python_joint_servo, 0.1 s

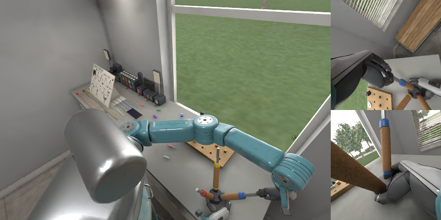R joints 57 15 -96 87 144 27 -11, 458 156 17, -3 93 -36, 100 3 0, 60, tips 15 9 124, 24 85 126, 7 83 125. L joints 105 7 -78 58 70 -104 44, 582 86 252, -41 20 -89, -91 -6 40, 15, tips 16 -30 124, 24 -60 126, 7 -61 125. Torso joints 273. Base. Camera 286 -167 863, -11 75 -65, 99 9 -6
right.servo_j([0.995, 0.256, -1.674, 1.519, 2.520, 0.465, -0.190])
right.gripper.move(0.060)
right.move_thumb(0.015, 0.009, 0.124)
right.move_index(0.024, 0.085, 0.126)
right.move_middle(0.007, 0.083, 0.125)
left.servo_j([1.824, 0.124, -1.366, 1.020, 1.229, -1.811, 0.771])
left.gripper.move(0.015)
left.move_thumb(0.016, -0.030, 0.124)
left.move_index(0.024, -0.060, 0.126)
left.move_middle(0.007, -0.061, 0.125)
torso.move(0.273)
base.move(0.000, 0.000, 0.000)

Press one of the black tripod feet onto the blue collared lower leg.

right.gripper.move(0.045)
right.move_thumb(0.016, 0.027, 0.123)
right.move_index(0.023, 0.076, 0.125)
right.move_middle(0.006, 0.074, 0.124)
left.servo_j([1.817, 0.135, -1.362, 1.033, 1.231, -1.809, 0.781])
left.gripper.move(0.001)
left.move_thumb(0.017, -0.045, 0.120)
left.move_index(0.023, -0.052, 0.123)
left.move_middle(0.006, -0.054, 0.122)
